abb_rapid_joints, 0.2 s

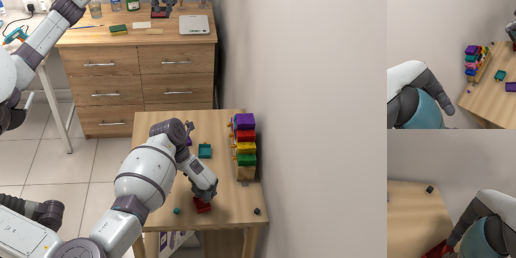R joints 132 35 -90 106 59 -105 109, 797 -118 857, 0 0 -100, 72 -69 0, 2, tips 22 42 153, 24 74 155, 9 55 81. L joints 152 70 -71 87 107 -95 -10, 685 471 1209, 0 0 -100, -81 59 0, 12, tips 21 -36 153, 23 -81 155, 9 -54 93. Torso joints 239. Base. Camera 744 -831 1834, 3 72 -69, 100 -5 -1
T_ROB_R: MoveAbsJ [131.5,35.4,-90.0,106.0,58.6,-105.0,109.4], vmax, fine, tool0;
T_ROB_R: g_MoveTo 1.9;
T_ROB_R: Set_thumb [21.5,42.1,152.9];
T_ROB_R: Set_index [24.2,73.9,154.9];
T_ROB_R: Set_middle [8.9,54.9,81.3];
T_ROB_L: MoveAbsJ [152.2,69.7,-71.5,87.4,106.5,-94.8,-10.4], vmax, fine, tool0;
T_ROB_L: g_MoveTo 11.7;
T_ROB_L: Set_thumb [21.1,-35.5,153.2];
T_ROB_L: Set_index [23.0,-80.8,154.8];
T_ROB_L: Set_middle [8.8,-54.4,92.9];
Set_torso [238.6];
Set_base [0.0,0.0,0.0];

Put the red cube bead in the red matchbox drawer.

T_ROB_R: MoveAbsJ [131.2,35.3,-90.4,106.1,57.7,-105.1,109.7], vmax, fine, tool0;
T_ROB_R: g_MoveTo 0.3;
T_ROB_R: Set_thumb [22.5,47.6,151.6];
T_ROB_R: Set_index [25.0,68.0,153.4];
T_ROB_R: Set_middle [8.9,54.3,81.6];
T_ROB_L: g_MoveTo 11.5;
T_ROB_L: Set_index [22.6,-81.3,154.7];
T_ROB_L: Set_middle [8.1,-54.3,92.3];
Set_base [0.0,0.1,0.0];
